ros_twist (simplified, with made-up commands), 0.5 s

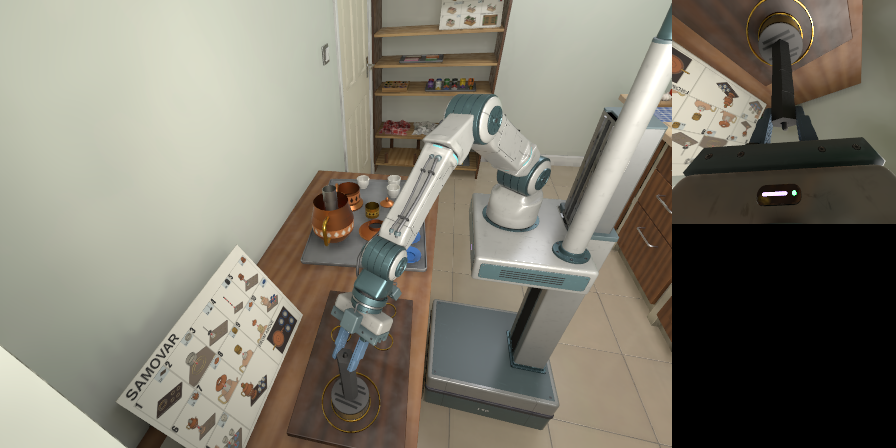R 438 624 203, 26 50 -82, -89 45 0, 31. Camera 304 965 827, 27 -75 -61, -96 -28 -8

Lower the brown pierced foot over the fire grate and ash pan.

twist: {linear: {x: -0.007, y: -0.013, z: 0.019}, angular: {x: 0.00, y: 0.00, z: 0.00}}
gripper: {position: 0.048}
